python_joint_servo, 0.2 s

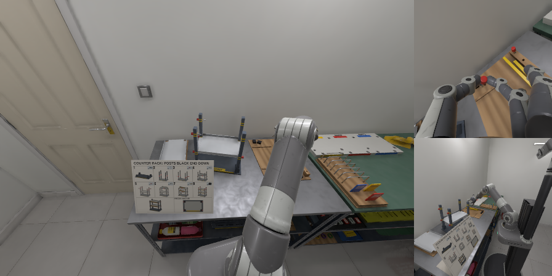R joints 38 50 -20 75 75 48 22, 701 -556 186, 79 -15 -60, -54 -63 -56, 9, tips 0 -15 175, 30 95 176, 0 17 177, -30 94 176. Torso joints 786. Base. Camera 23 137 806, 75 -17 -64, -22 -97 0
arm.servo_j([0.671, 0.880, -0.349, 1.308, 1.308, 0.843, 0.382])
arm.gripper.move(0.009)
arm.move_thumb(0.000, -0.015, 0.175)
arm.move_index(0.030, 0.095, 0.176)
arm.move_middle(0.000, 0.017, 0.177)
arm.move_ring(-0.030, 0.094, 0.176)
torso.move(0.786)
base.move(0.000, 0.000, 0.000)

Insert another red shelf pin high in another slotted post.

arm.servo_j([0.692, 0.809, -0.306, 1.405, 1.298, 0.964, 0.391])
arm.gripper.move(0.000)
arm.move_thumb(0.000, 0.003, 0.166)
arm.move_index(0.030, 0.096, 0.176)
arm.move_middle(0.000, -0.015, 0.161)
